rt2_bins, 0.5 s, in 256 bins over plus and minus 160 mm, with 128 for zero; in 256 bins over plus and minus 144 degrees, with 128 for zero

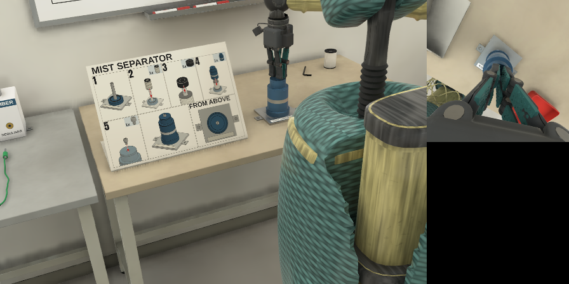R 676 -136 152, 1 0 -100, 36 -93 0, 6. Base. Camera -585 515 700, 83 -27 -49, -35 -94 -6

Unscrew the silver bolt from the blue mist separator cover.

0 128 128 128 128 128 127 203 128 128 128
